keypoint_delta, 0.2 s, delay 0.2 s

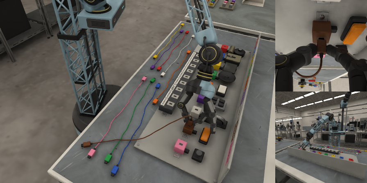R 226 690 551, -23 84 -50, 89 -3 -46, 12, tips 0 -18 175, 30 94 176, 0 18 178, -30 95 176. Base. Camera 773, 0 69 72, 100 0 0

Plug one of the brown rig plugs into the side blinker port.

R500512500510499494489500505t500536480i500500501m500445459r500500500 B500500500
